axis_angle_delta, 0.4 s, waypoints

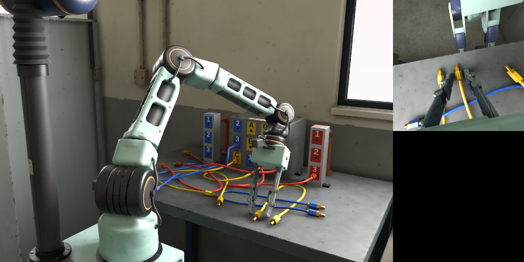R 388 -155 26, -50 -4 -87, -8 100 0, 34. Base. Camera -515 -555 474, 81 55 -23, 56 -83 0

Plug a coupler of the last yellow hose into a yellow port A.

rotation: 0.17 0.41 0.89 0.3; gripper: 0.0
base: 0.0 0.0 0.0
